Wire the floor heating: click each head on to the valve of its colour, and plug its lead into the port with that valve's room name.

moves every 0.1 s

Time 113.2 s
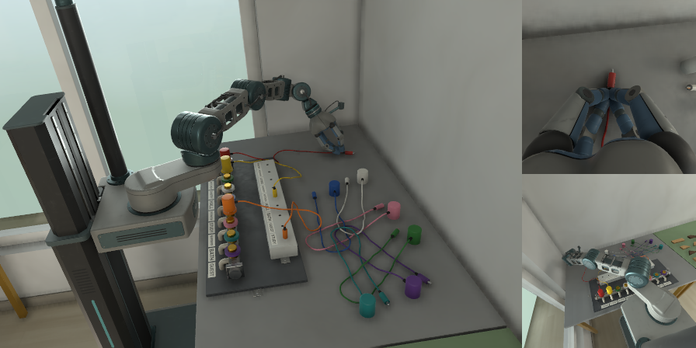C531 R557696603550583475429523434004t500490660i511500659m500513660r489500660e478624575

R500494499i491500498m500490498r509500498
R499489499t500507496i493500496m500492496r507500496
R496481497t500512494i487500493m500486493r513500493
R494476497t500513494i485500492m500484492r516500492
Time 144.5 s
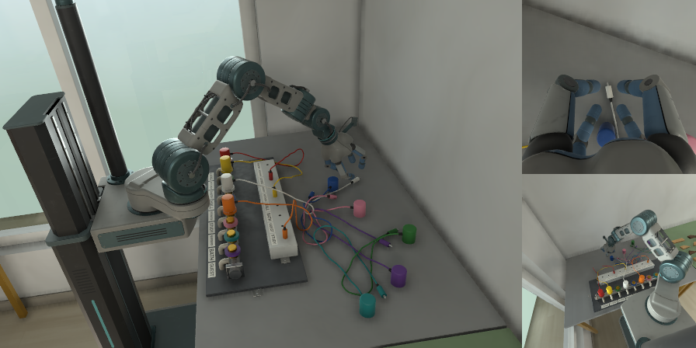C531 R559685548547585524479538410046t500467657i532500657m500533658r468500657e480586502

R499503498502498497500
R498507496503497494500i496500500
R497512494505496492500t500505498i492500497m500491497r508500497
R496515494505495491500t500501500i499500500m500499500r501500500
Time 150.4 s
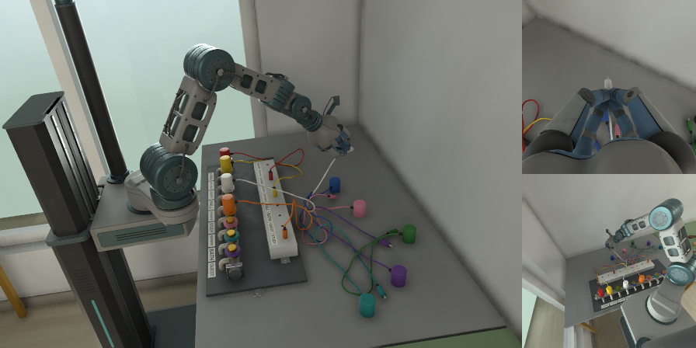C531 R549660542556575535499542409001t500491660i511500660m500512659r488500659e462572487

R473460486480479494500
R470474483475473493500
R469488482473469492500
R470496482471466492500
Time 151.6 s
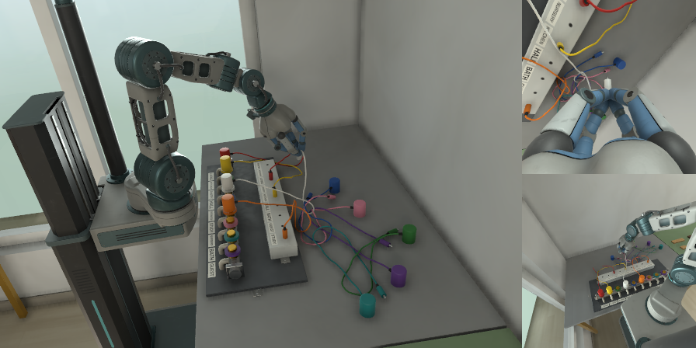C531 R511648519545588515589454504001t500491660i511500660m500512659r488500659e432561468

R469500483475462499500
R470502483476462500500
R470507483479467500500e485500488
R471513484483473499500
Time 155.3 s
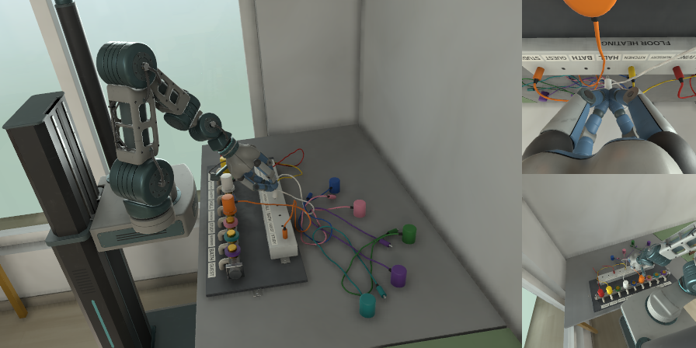C531 R492669508560579507549456576001t500491660i511500660m500512659r488500659e424562471

R500512501
R501510501
R503507501
R504506500e501503507
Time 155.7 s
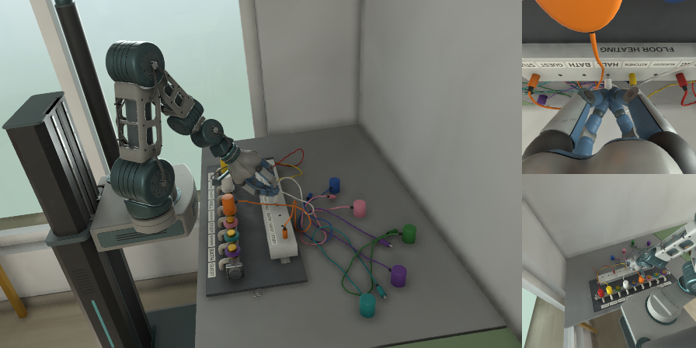C531 R492674508560579507549457576001t500491660i511500660m500512659r488500659e427563475

R505504501e500503506
R505503500e501503505
R505503501
R504502500500500501500
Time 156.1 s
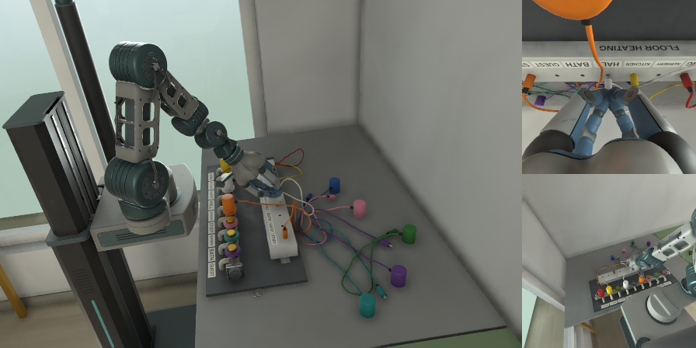C531 R494676508560579507549457576001t500491660i511500660m500512659r488500659e427565478

R502500500499500505500
R501499499499500510500t500510495i487500493m500490495r511500495
R500498499499500514500t500509496i489500495m500492497r509500496
R499497500499500516500i489500494m500492496
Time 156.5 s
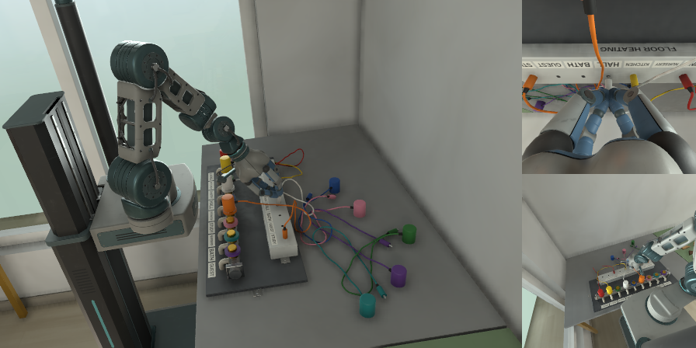C531 R494675508550586506554464576002t500491660i511500660m500512659r488500659e429564474

R500497500498500516500t500510495i488500494m500491496r510500495
R500498500498500517500i487500493m500490495r511500494
R501499500499500517500t500511495i486500493m500489495r512500494
R501499500499500516500
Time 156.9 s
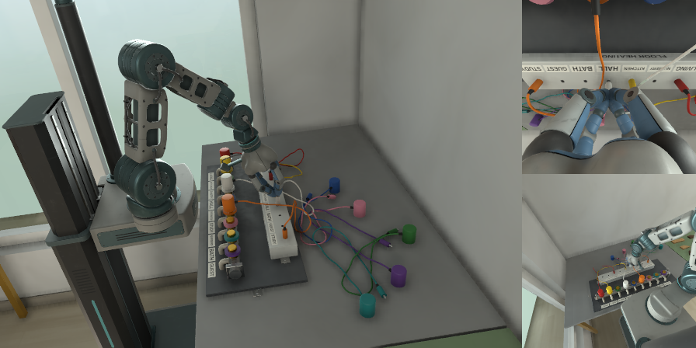C531 R494674508528596503560480577001t500491660i511500660m500512659r488500659e434564473

R500499499499500515500
R500499499499500513500t500511494i485500492m500489494r513500494
R500500500499500508500
R500501500
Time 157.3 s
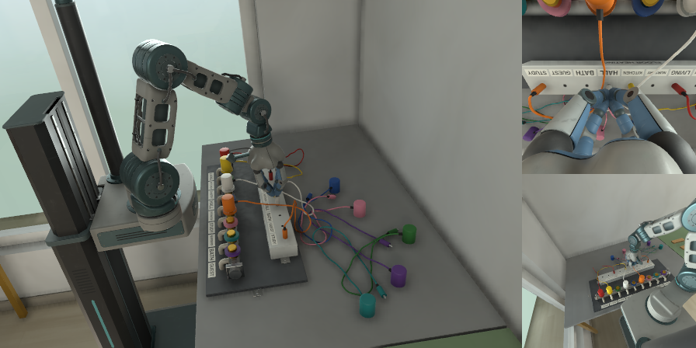C531 R494674508511599501563492578001t500492660i511500660m500511659r488500659e440565475

hold
hold
hold
hold
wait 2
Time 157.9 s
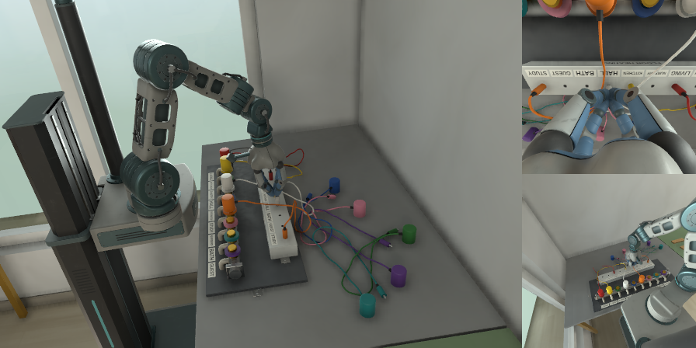C531 R493674508510599501563493578001t500492660i511500660m500511659r488500659e440565475

hold
R501503500
R501506500
R501510500
R500512500
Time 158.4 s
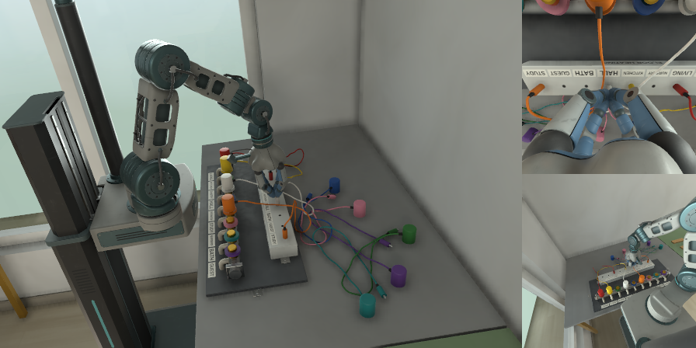C531 R494675508511599501563492578000t500492660i511500660m500511658r489500659e441565475

R499513500m500489495r512500494
R499512500
R499511499
hold
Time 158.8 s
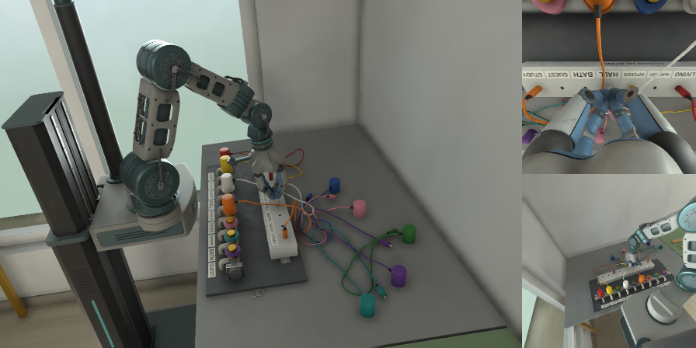C531 R494677508512599501563492578000t500492660i511500660m500510658r489500659e442565476

hold
hold
hold
hold
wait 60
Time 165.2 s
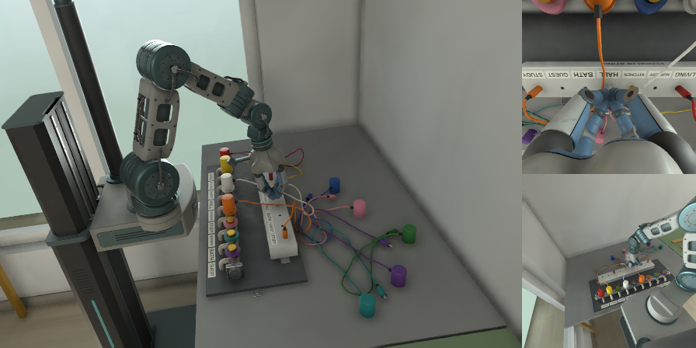C531 R494677508512599501563492578000t500492660i511500660m500510658r489500659e441565476

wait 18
R500508500t500510495i486500493m500491496r511500495
R500506500t500500497i497500496m500500498r501500497
R500503500t500483499i514500498m500516500r485500499
R500499500t500474498i524500497m500525500r476500499
R501492499t500477499i523500498m500526500r475500500
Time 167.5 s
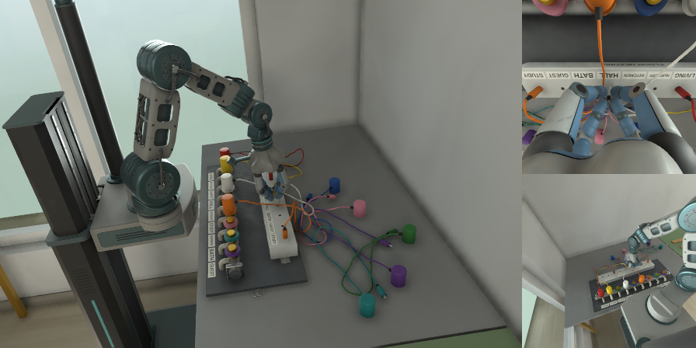C531 R493677508511599501563493578025t500477659i521500658m500522657r478500657e441565476

R502482497500499500500t500486499m500521499
R506472490500496500500i507500500m500514499r493500500
R510466480499492501500m500504500r499500500
R516469467498485501500m500497500
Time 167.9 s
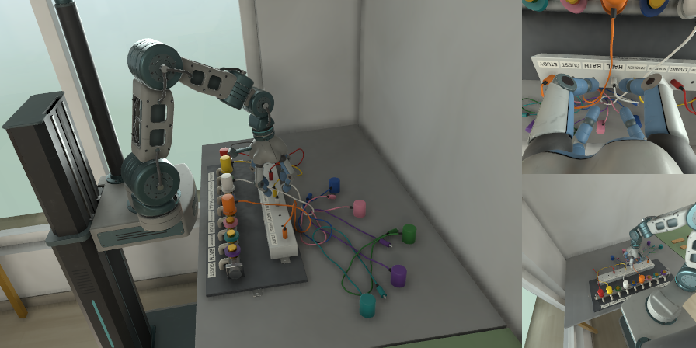C531 R496666503510599501558493581059t500464658i536500657m500542657r463500657e437563471

R522477456498477501500m500495501
R527488447497472502500
R529497441497468502500m500498500
R530500440497466502500
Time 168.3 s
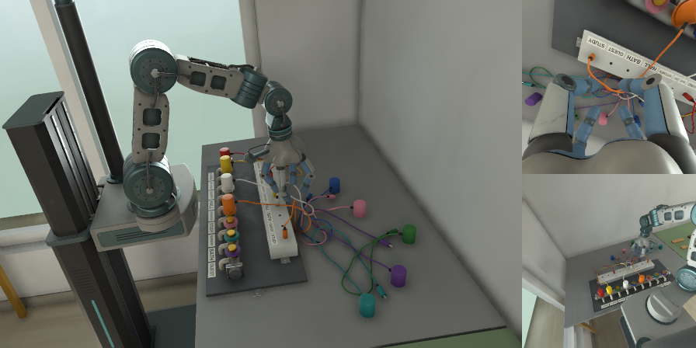C531 R507659483507600501523497597055t500463658i536500658m500537658r464500657e439564466

R529500440497466502500m500499500
R530501440497467501500
R530501440497466501500e527516482
R530501440498466501500e529519479
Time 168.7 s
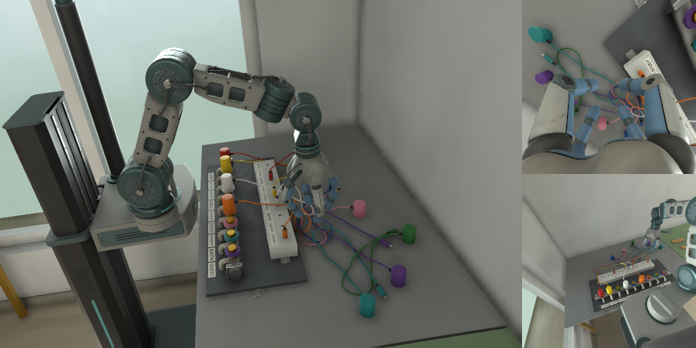C531 R520659457504600501473500596054t500463658i536500658m500537657r464500657e450568459

R529501440498467501500e531521478
R530504441498468501500
R529508443498470501500
R528517446499476501500
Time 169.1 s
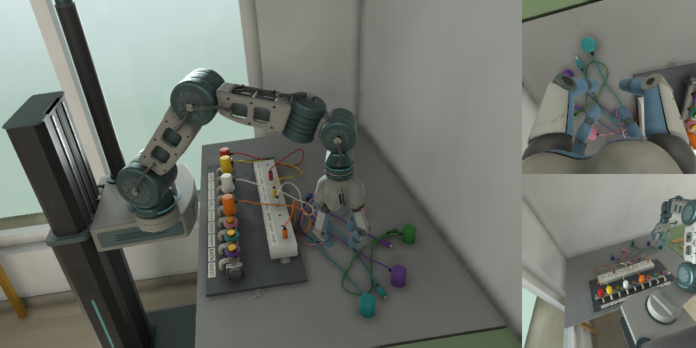C531 R533660432501600501433500574054t500463658i536500658m500537658r464500657e464578450

R526526451499482501500
R521533461499488500500
R515534472499493499500
R509527485
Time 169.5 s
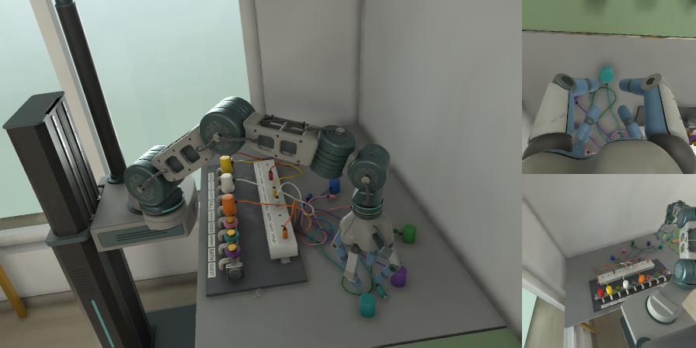C531 R541673415499600501420499559054t500463658i536500658m500537657r464500657e477591441

R505518494
R503509499
R501503500
hold
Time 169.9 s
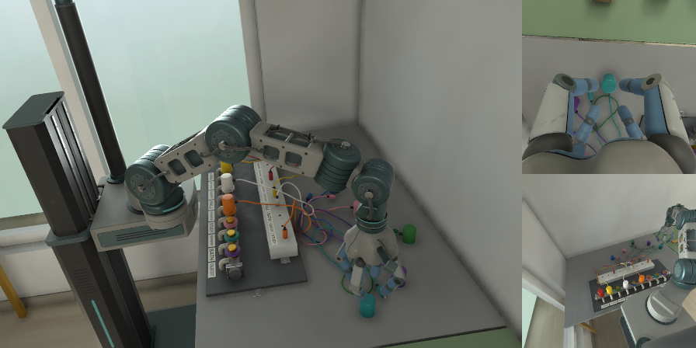C531 R543677413500600500419500559054t500463658i536500658m500537657r464500657e478594441

hold
R500504501
R500510500
R500518500
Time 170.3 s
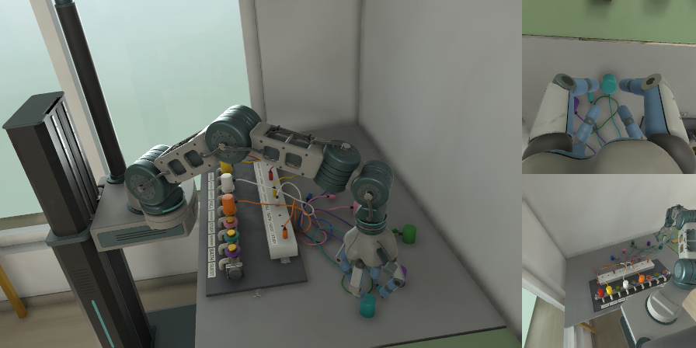C531 R543679413500600500419500559054t500463658i536500658m500537657r464500657e479595441

R501523501
R501525501
R500523500e503512497
R500517500e501509498
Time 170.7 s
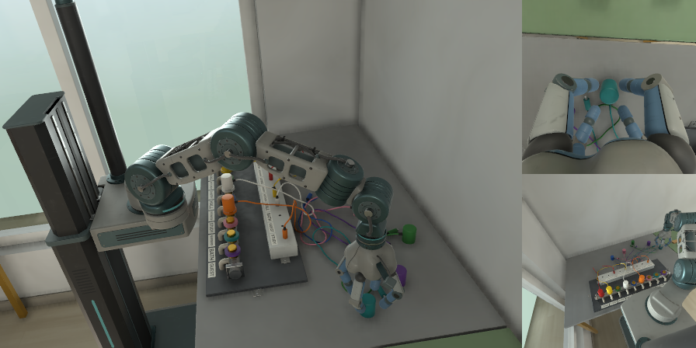C531 R543689413500600500419500559054t500463658i536500658m500537657r464500657e480599440

R500511500e501508498
R500506500e501503499
hold
hold
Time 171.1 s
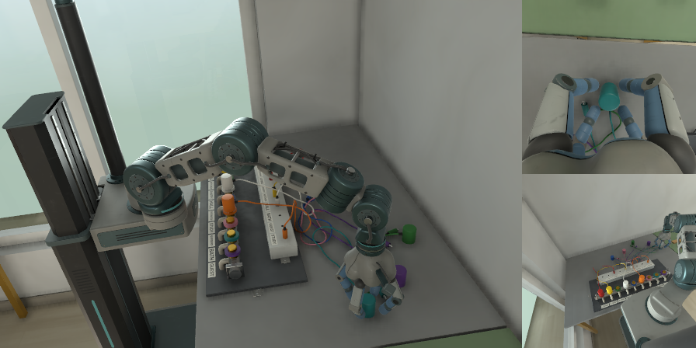C531 R543693413500600500419500559054t500463658i536500658m500537658r464500657e481601439

hold
Rt500506500i495500500m500495500r504500500
hold
Rt500506500i494500500m500495500r504500500
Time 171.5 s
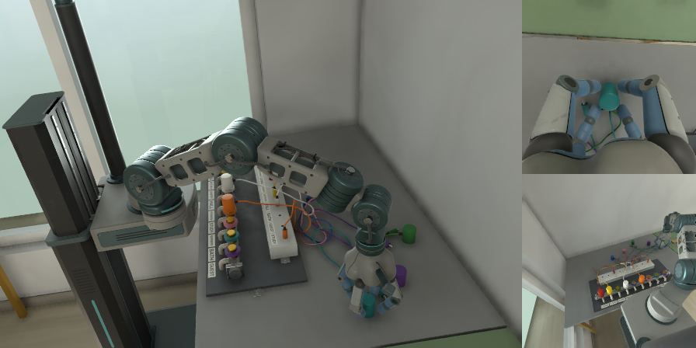C531 R543692413500600500419500559045t500469658i532500658m500533658r467500657e481601439

Rt500506500i494500500m500495500r504500500
Rt500506500i494500500m500495500r504500500
Rt500506500i494500500m500495500r504500500
Rt500506500i494500500m500495500r504500500
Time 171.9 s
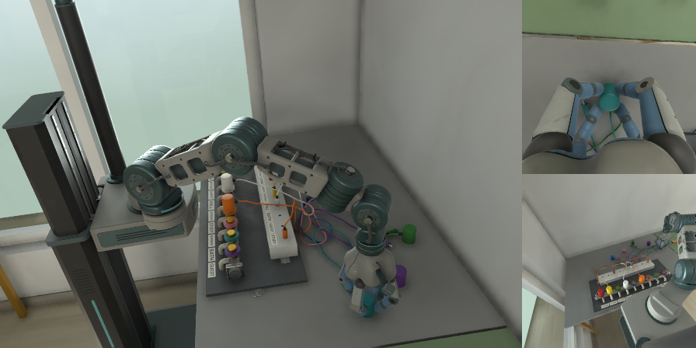C531 R543692413500600500419500559033t500475658i526500658m500527658r471500657e481601439

Rt500506500i494500500m500495500r504500500
Rt500500499i500500499m500500499r504500500
Rm500500499r504500500
Rt500504499i496500499m500497499r501500500
Rt500517493i476500489m500478490r518500491
Rt500526487i463500479m500464480r532500481
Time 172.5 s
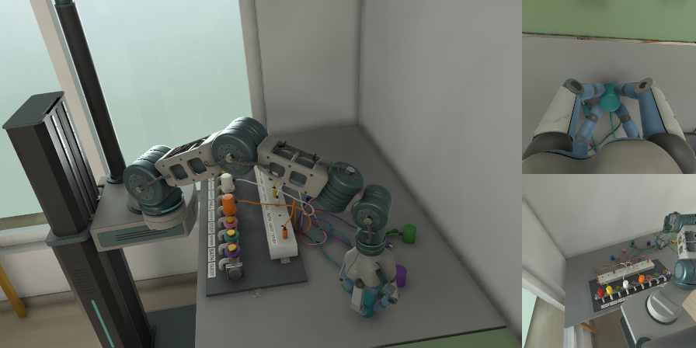C531 R543692413500600500419500559030t500478658i524500658m500526657r475500657e481601439

Rt500526485i462500476m500462477r535500478
Rr533500479
hold
hold
hold
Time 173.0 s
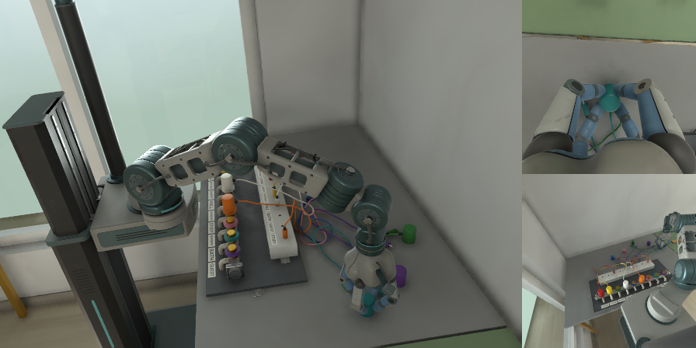C531 R543692413500600500419500559028t500479657i523500658m500525657r476500656e481601439

R500498500
R500494500
R499485501
R498473502
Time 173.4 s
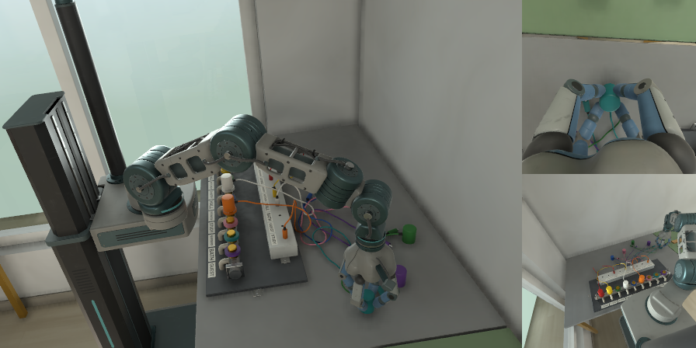C531 R543688414500600500419500559028t500479657i523500658m500525657r476500656e480599440

R494460505500502500500
R488450510500505500500
R480447516500508501500t500528483i459500471m501459472r537500475
R474449520500512501500t500531481i455500467m501455468r541500471
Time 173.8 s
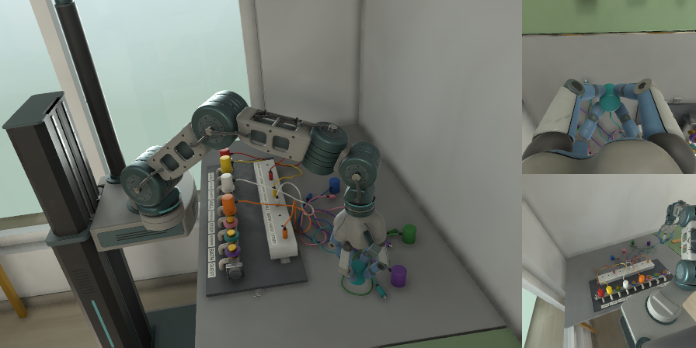C531 R536668418500600499425501566028t500479657i523500657m500525657r476500656e472587443

R468457525500516501500t500534478i452500462m501452463r544500466e462468514
R461467529500521500500
R455479533501526500500t500533478
R452491537501531501500m501452463
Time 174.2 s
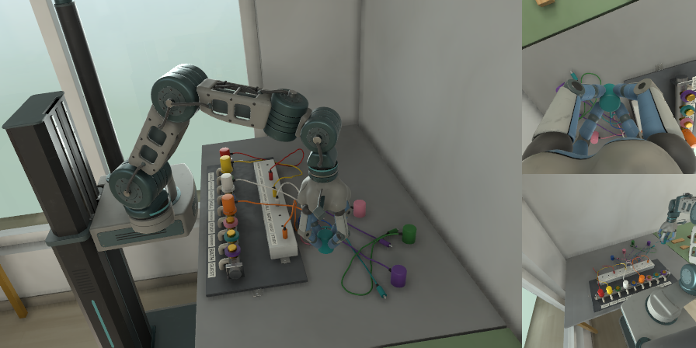C531 R519656430501600499451501587027t500479657i523500657m500525657r476500656e454573449

R450498539501534501500
R448500540501536501500
R447500540501536501500
R447500540501536501500
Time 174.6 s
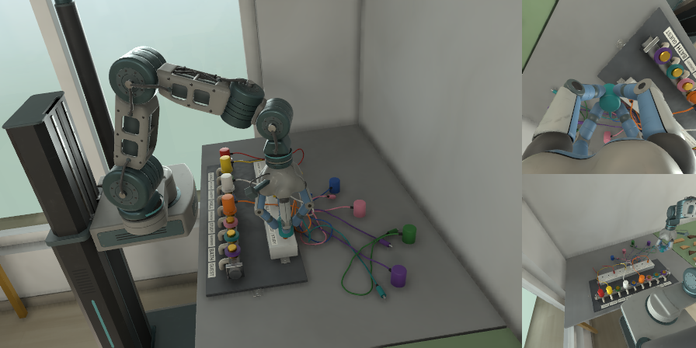C531 R497655446501600499500501600027t500479657i523500657m500525657r476500656e433564456

R448500540501535501500
R448500540501535500500
R449504539501533501500
R451508537501530501500
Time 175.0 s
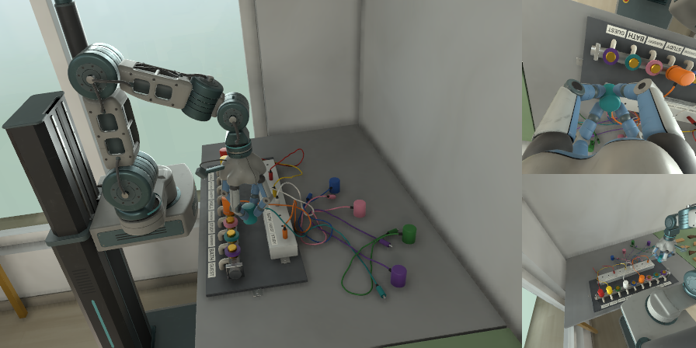C531 R475656462501600499547501588027t500479657i523500657m500525657r476500656e412561459

R458515532501523501500
R467522525501514501500
R479524516501507501500e496499503
R490519508
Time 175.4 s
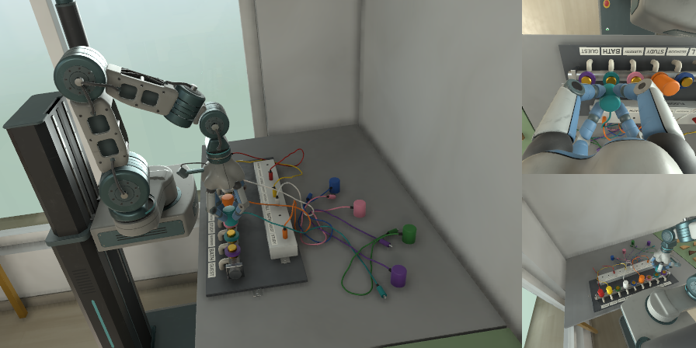C531 R463665471500600499563501578027t500479657i523500657m500525657r476500656e403561457

R495511504
R500505501
Rt500529483i457500469m501457470r539500473
Rt500524487i463500476m501463477r533500479
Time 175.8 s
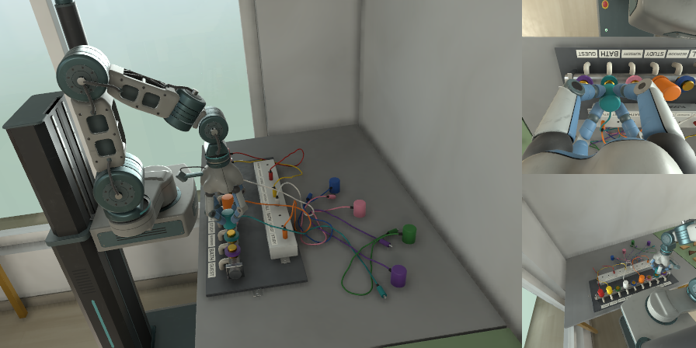C531 R462667471500600499563501578028t500479657i523500657m500525657r476500656e404561458

Rm501463477
Rm501463477
R500503500m501463477
R500508500m501463477
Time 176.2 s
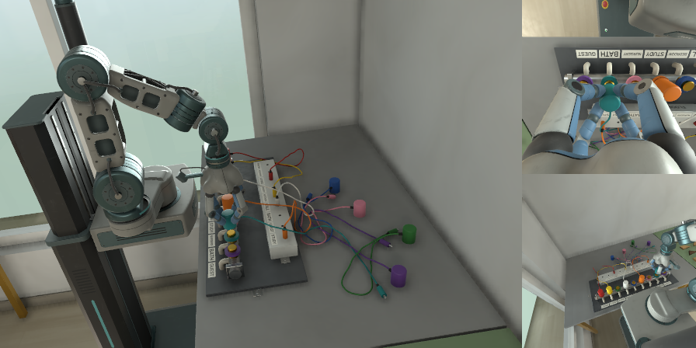C531 R462668471500600499563501578028t500479657i523500658m500525657r476500656e405561458

R500512500m502463477
R500514500m502463477e508502506
R499515500m502463477e508503507
R499514500t500527484i460501472m502459473r537501475e508503506
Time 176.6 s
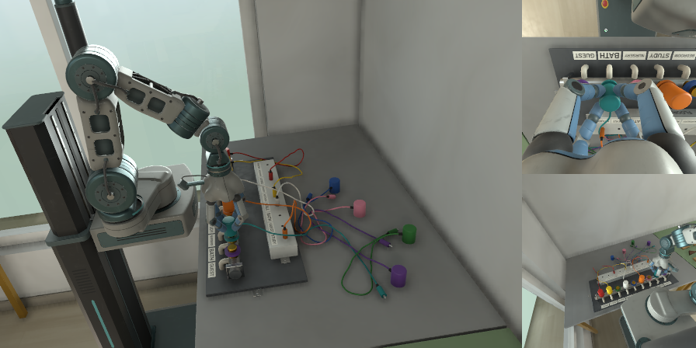C531 R462674471500600499563501578028t500479657i523500658m500525657r476500656e408562461

R501513500t500530482i456501467m501456468r541501471
R500512500t500527484i459501471m502459472r537501474
R500515500t500528484i460500473m500460474r536500476
R500517501t500531481i456500468m500456469r540500471
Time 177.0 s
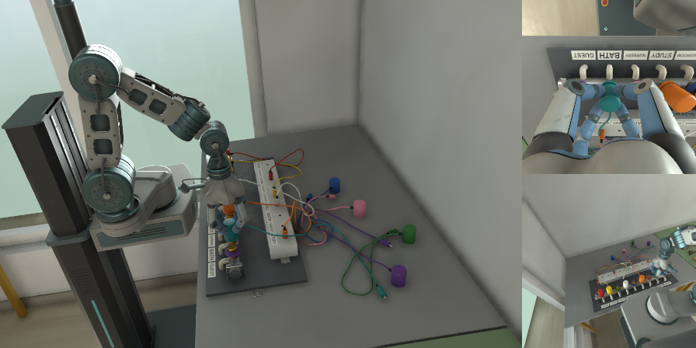C531 R462675471501600500563500578027t500479657i523500657m500525657r476500656e410562461

R500517501t500533478i453500463m500453464r544500467
Rt500534477i452500462r544500466
Rt500534478
Rm500453464
Rt500531481i456500468m500456469r541500471
R500515501t500515493i478500489m500478489r520500490
R500513501t500499500i501500500m500501500r499500500
R500509501t500498500i503500500m500503500r497500500
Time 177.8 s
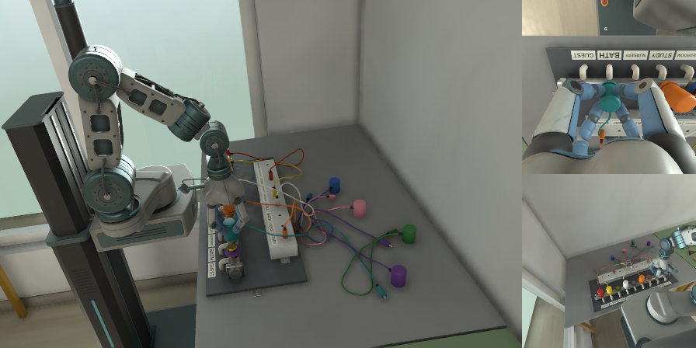C531 R462676471500600500563500578030t500477657i524500657m500526657r475500656e410562461

R500503501t500496500i504500500m500504500r496500500
R501492500t500492500i508500500m500507500r493500500
R502481500t500491500i508500500r492500501
R510473497501497499500t500494500i505500500m500503500r496500501
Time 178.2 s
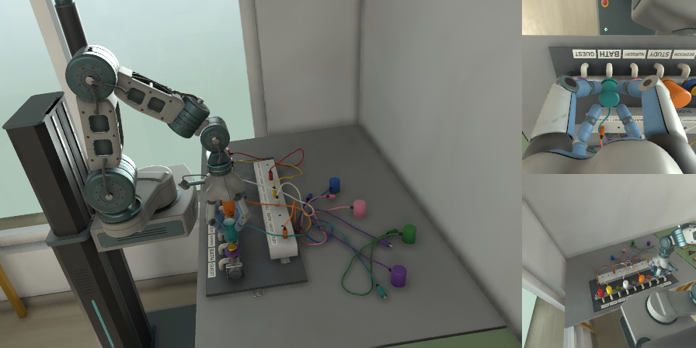C531 R463671471500600500562500578046t500468657i532500657m500533657r467500657e408562461

R520467494503493499500
R534470489505487497500
R548478485506481496500
R559489482507476494500
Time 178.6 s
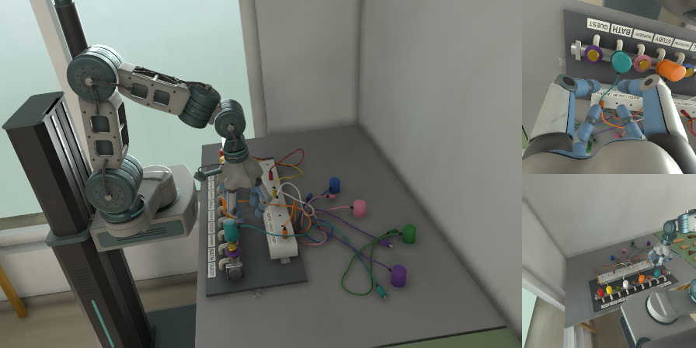C531 R480660467504600508544491590047t500467657i533500657m500533657r467500657e411562459

R564497480508473492500
R566501479507472490500
R566503479507473488500e551520479
R564511480506476488500
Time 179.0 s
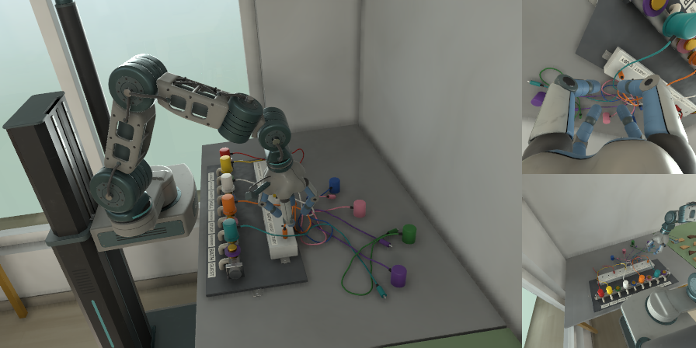C531 R508660459511597522504478597047t500467657i533500657m500533657r467500657e433567453

R559520480505479489500
R556530483504483491500
R553538485503486492500
R545541488502490493500
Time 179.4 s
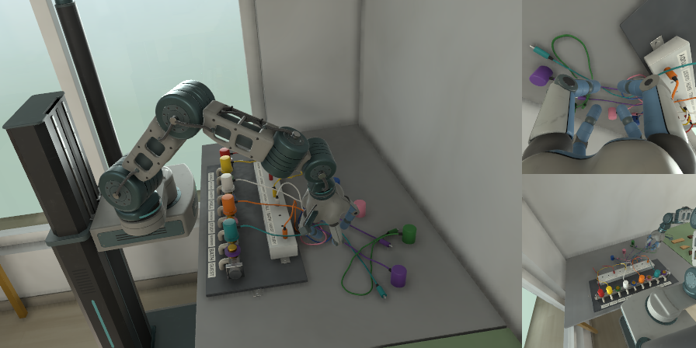C531 R531673453515594531477473594047t500467657i533500657m500533657r467500657e456580444

R535540490501493494500
R523532494501496496500
R512522497500498497500
R505512499
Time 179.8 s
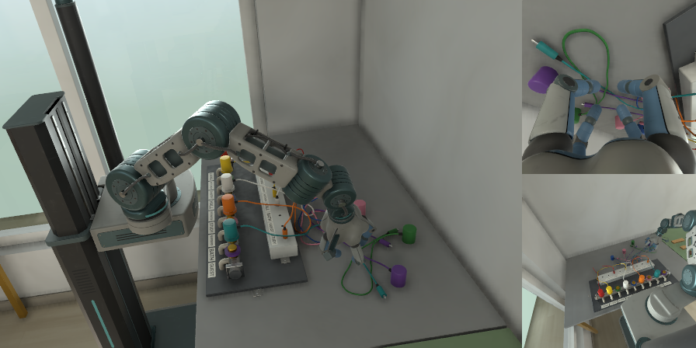C531 R539685451518593533470473591047t500467657i533500657m500533657r467500657e467591440

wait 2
R500500501500500500500
Rt500501500i498500500r501500500
R500503500t500511500i489500500m500489500r511500500
R500507500i489500500
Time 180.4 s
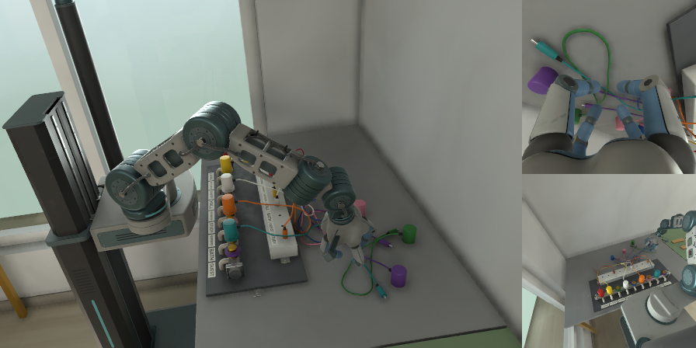C531 R540686451518593533470473592042t500470657i530500657m500531657r470500657e468591441

R500513500t500510500i493500500m500490500r510500500
R500518500t500505498i490500497m500492497r509500497e503512498
R500519499t500500501i499500500m500500501r501500500
R500516498t500506497i489500495m500490495r510500495
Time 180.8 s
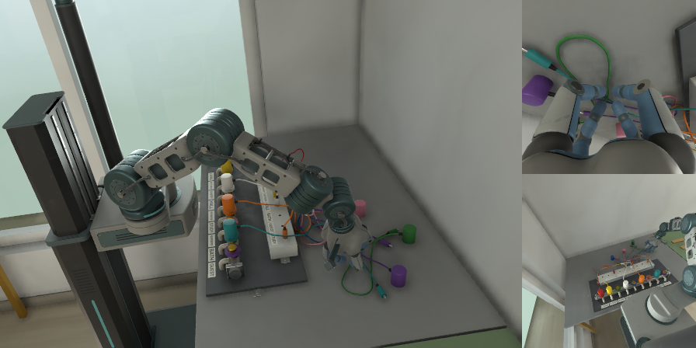C531 R540693450518593533470473592022t500479656i519500656m500520656r481500656e469595440

R500512500t500516491i476500486m500476486r524500486
R500508501t500501500i500500501m500500501r499500500
R500504501t500503499i494500497m500494497r506500497
Rt500491504i509500505m500509505r490500505
